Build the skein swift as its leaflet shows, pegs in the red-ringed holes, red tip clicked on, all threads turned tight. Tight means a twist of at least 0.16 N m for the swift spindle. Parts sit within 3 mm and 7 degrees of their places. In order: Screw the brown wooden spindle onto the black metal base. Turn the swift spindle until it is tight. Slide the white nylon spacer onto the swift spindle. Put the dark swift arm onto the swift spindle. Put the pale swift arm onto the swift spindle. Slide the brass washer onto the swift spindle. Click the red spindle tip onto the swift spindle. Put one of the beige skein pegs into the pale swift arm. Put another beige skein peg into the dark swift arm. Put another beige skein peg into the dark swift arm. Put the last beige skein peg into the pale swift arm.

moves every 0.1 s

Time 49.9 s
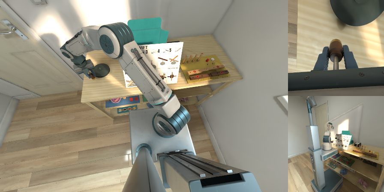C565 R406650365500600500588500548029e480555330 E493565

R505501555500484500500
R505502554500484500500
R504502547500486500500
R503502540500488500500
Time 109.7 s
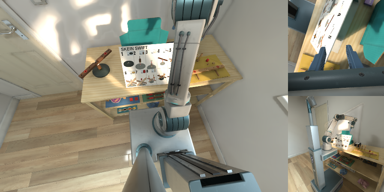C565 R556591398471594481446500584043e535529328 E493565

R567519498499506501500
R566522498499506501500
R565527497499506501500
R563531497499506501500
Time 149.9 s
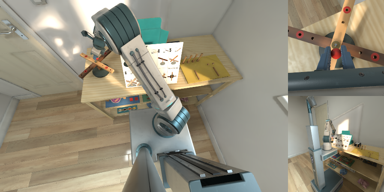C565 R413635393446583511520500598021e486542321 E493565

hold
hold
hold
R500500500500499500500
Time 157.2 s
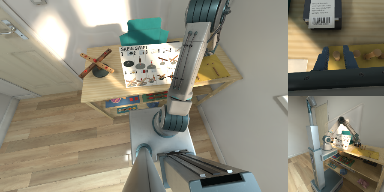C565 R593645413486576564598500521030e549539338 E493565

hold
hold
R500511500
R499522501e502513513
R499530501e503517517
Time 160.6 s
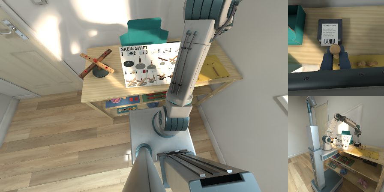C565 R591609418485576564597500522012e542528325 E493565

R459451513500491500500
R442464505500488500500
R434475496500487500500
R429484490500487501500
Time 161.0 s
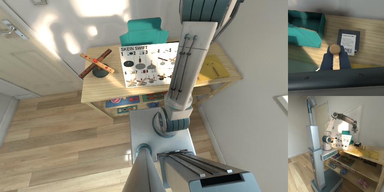C565 R568595420476576561593499537012e536523316 E493565

R427487488500486501500
R427491487500486501500
R428493486500486500500
R427494485500486500500
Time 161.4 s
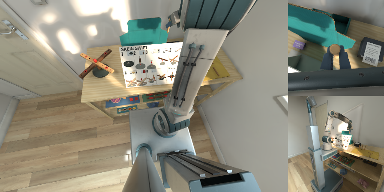C565 R542592416466575556585500552012e532518305 E493565

R427494485500485500500
R428496485500486500500
R428497485499486500500
R427498485499486500500
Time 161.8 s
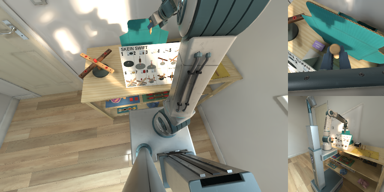C565 R510590409455576547572500570011e530516298 E493565

R427498486500486500500
R427500488500487501500
R427501489500487501500e481504505
R427503491500488500500
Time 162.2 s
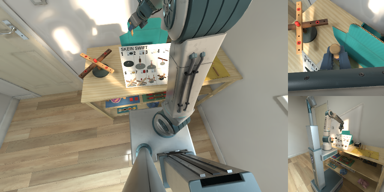C565 R480590405447576538558500582011e524517299 E493565

R427504491500488500500
R428505493500488500500
R428507496500488501500
R427510498500489501500
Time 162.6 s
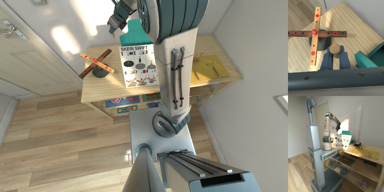C565 R451592403441576528544500590011e514521305 E493565

R428512500501490500500
R429514502501491500500
R429517504500491501500
R431521507500492501500
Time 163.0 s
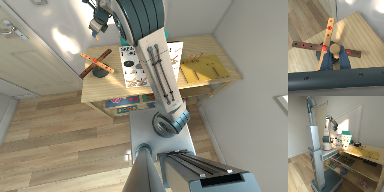C565 R423599404438576520532501595012e500529314 E493565

R433523509501492501500
R437526508501493500500
R442529507500494500500
R453530507500495501500
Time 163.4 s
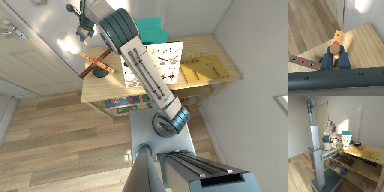C565 R398610407437576514523500597012e485545325 E493565

R464528506501496501500
R474526505501497501500
R479526503
R483529503500498500500e486526507
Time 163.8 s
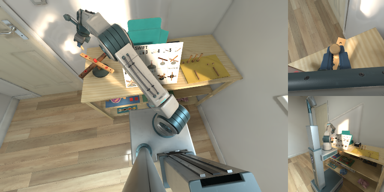C565 R387621409436576512519500598012e478558331 E493565

R486531502
R491531501
R495528501
R499517501500500501500
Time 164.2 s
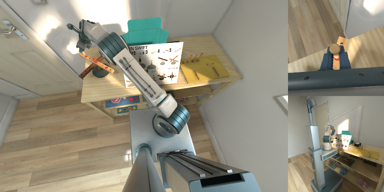C565 R384633409436576512518500598012e474566333 E493565

hold
hold
hold
hold
R500503500
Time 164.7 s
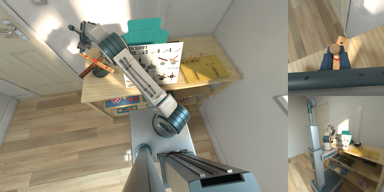C565 R384633409435575511518500598012e474567334 E493565

R500507500
R500509500
R500508500
R500508500
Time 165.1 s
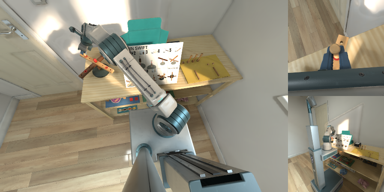C565 R384636409435575511518500598012e473568334 E493565

R500509500
R500507500
hold
hold
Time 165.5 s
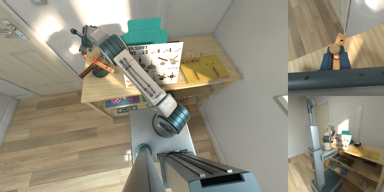C565 R384639409435575511518500598012e473569335 E493565

hold
R500500500500500500531
hold
hold
hold
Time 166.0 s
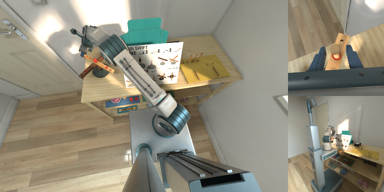C565 R384639409435575511518500598043e473569335 E493565

R501492500
R501477500
R504458500
R509443500500501500500
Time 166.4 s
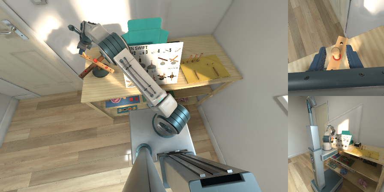C565 R384631409435575511518500598043e474566334 E493565

R521439502500503500488
R535442505500505500500
R548450507500506500500
R555457508500507500500
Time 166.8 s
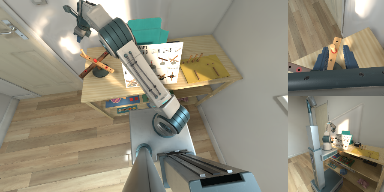C565 R396608411436575515523500597031e482551329 E493565

R559462509500508500500
R561465509500509499500
R563468509499509499500
R563470509499509500500e528474483
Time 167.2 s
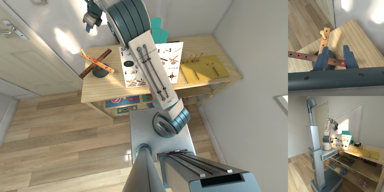C565 R417595414438575522533500594031e495536322 E493565

R564473509500509500500
R565475509500509500500
R567477508500510499500
R568479509499510499500
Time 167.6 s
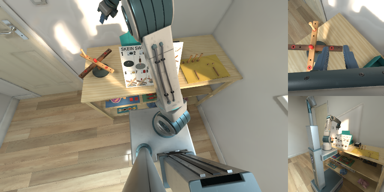C565 R446583417442575531546500589031e506527315 E493565

R568481508500511500500
R568484508500511500500
R569487507500511500500
R570490508499512500500
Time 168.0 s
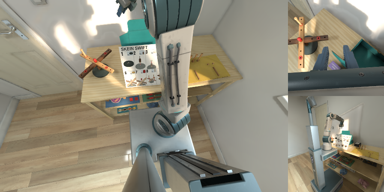C565 R470577420446575538558500582031e516522310 E493565

R570493508500512500500
R571495507500512499500
R571497506500513499500
R571500506500513500500
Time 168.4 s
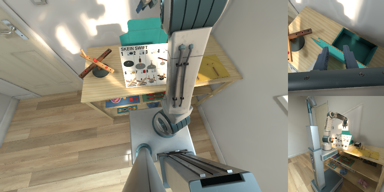C565 R498574422453575546570500571031e524520307 E493565

R571503505500513500500
R571505505500513500500e509500503
R570509504499513500500
R569513503499513500500
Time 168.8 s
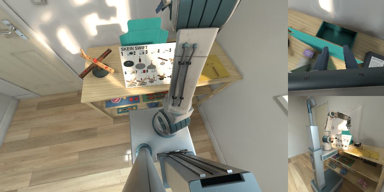C565 R530576424463575555583500555031e528519307 E493565

R570516502500513499500
R569520500501513499500
R566525498500513500500
R564530497500513500500
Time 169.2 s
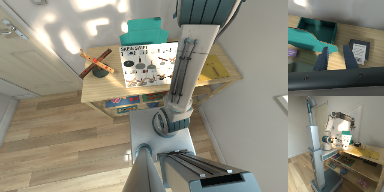C565 R554582424473575560591500542031e533521312 E493565

R562535495500512500500
R558540492500511499500
R554544491500510500500
R550548491500509500500
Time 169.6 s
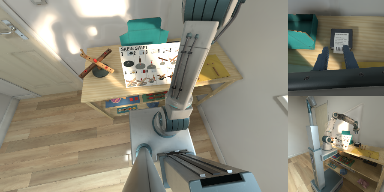C565 R581599421483575564597500525031e539524319 E493565

R546551491500509500500e515515526
R541553492500508499500
R534551493500507499500
R527548494500505500500
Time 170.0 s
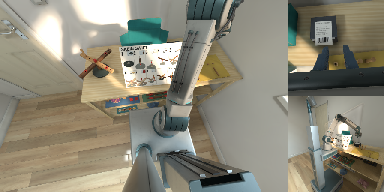C565 R596618417490576565599500515031e546531329 E493565

R521545495500504500500
R515545497500503500500
R510542499
R506537499
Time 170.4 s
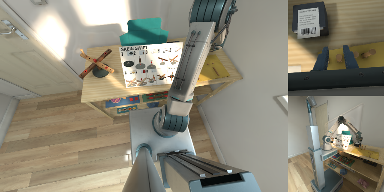C565 R605638415493576565599500510031e552538337 E493565

R502525499500501499500
R501512499
hold
hold
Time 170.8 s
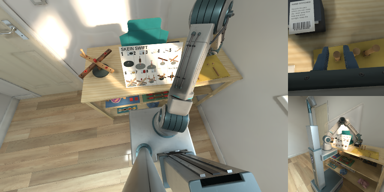C565 R605645415494576565600500509031e554541340 E493565

R500511501e500507507
R499522501e503513512
R499531501e506517515
R500529500e507516513
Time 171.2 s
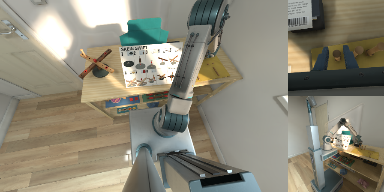C565 R605652415494576565600500509031e555545343 E493565

R501524500e506515511
R500518500
R500509500
hold
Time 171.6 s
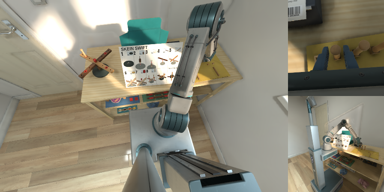C565 R605660415494576565600500509031e557550346 E493565

hold
R500500500500500500470
hold
hold
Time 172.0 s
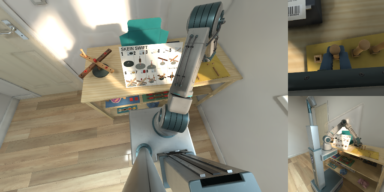C565 R605660415494576565600500509012e557550347 E493565

hold
R500498500
R500490500
R500481500
R500474499
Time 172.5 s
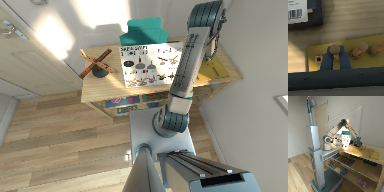C565 R605656415494576565600500509012e556547345 E493565

R500473499
R500476500
R500481500
R500490500
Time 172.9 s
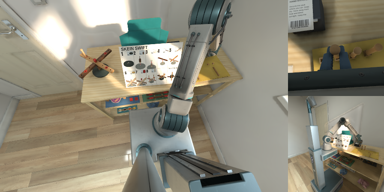C565 R605647415494576565600500509012e554542341 E493565

R500496500
hold
hold
R499483500
